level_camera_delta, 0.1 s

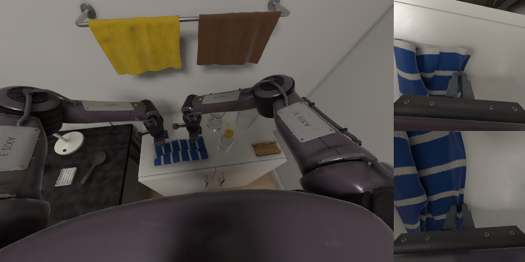R -20 676 372, 0 100 1, -13 -1 99, 10. L -192 676 343, 0 100 0, -22 0 98, 6. Base. Camera 1040, 0 84 54, 100 0 0

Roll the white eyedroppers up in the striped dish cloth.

R501502497499500500497 L500503496500500500497 B500500500
